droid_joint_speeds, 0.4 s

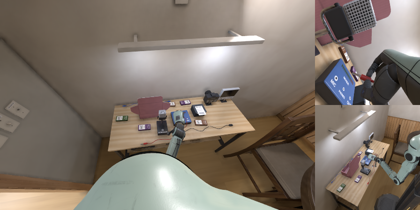R joints 35 -2 100 17 -29 -53, 576 -317 154, 36 -57 -74, 91 6 41, 1, tips 22 41 128, 24 68 130, 8 54 76, -14 52 67. Torso joints 771. Base. Camera 105 -15 947, 63 -12 -77, -19 -98 0

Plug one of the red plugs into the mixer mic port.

[0.13, 0.10, -0.08, 0.81, -0.26, -1.29, 1.00, 0.000, 0.000, 0.000, 0.000, 0.000, 0.000, 0.000, 0.000, 0.000, 0.000, 0.000, 0.000, 0.000, 0.000, 0.000, 0.000]
